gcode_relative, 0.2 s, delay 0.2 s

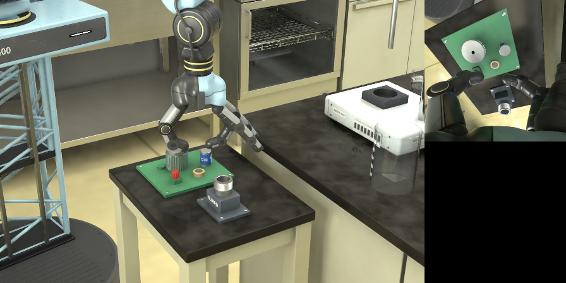R 617 166 68, 0 0 -100, 55 83 -1, 35, tips 0 -35 161, 30 123 158, 0 24 158, -30 123 158. Camera 1684 -682 763, -69 57 -45, 64 77 -1

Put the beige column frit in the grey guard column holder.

G91 G1 X0.5 Y-0.2 Z-0.3 A0.0 B0.0 C0.0 S35.5
M100 (thumb) 0.0 2.0 -0.7
